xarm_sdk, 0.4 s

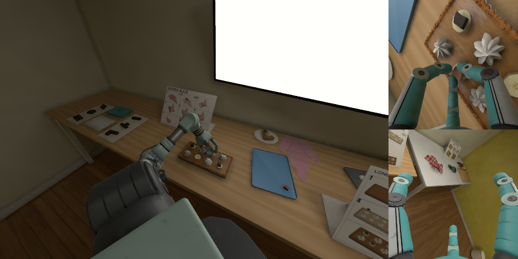R 258 -469 581, 84 -45 -29, -32 -86 40, 142, tips 0 -82 147, 71 41 147, -71 41 147. L 455 448 54, 37 -44 -82, -93 -25 -28, 14, tips 0 16 146, 10 -6 145, -15 -9 147. Base. Head 56 37. Camera 72 74 621, 44 66 -61, 83 -56 0
right.set_servo_cartesian([258.1, -468.7, 580.8, 126.3, -60.5, 29.1])
right.set_gripper_position(850)
right.move_thumb(0.0, -81.8, 146.7)
right.move_index(70.7, 40.8, 146.7)
right.move_middle(-70.7, 40.8, 146.7)
left.set_servo_cartesian([455.1, 448.1, 54.0, -160.9, -29.7, -84.6])
left.set_gripper_position(82)
left.move_thumb(0.0, 16.0, 146.5)
left.move_index(9.8, -5.6, 144.7)
left.move_middle(-15.0, -8.9, 147.1)
base.move(0.0, 0.0, 0.0)
head.move(56.2, 37.4)

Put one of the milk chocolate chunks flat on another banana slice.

right.set_servo_cartesian([258.3, -468.7, 580.7, 126.6, -60.5, 28.9])
left.set_servo_cartesian([454.8, 448.6, 59.0, -160.9, -29.7, -84.5])
left.set_gripper_position(86)
left.move_thumb(0.0, 17.0, 146.5)
left.move_index(10.0, -5.9, 144.9)
left.move_middle(-16.0, -8.9, 147.1)
base.move(-0.1, 0.0, 0.0)
